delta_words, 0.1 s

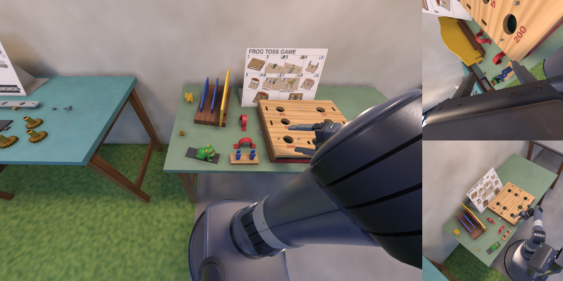R 298 392 301, -52 61 59, 45 79 -41, 85. Base. Head 0 53. Camera 561, 0 80 60, 100 0 0

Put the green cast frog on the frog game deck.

R left 47 down 2 away 14 tipaway 7 ccw 14 tipright 8 close 3 B500500500
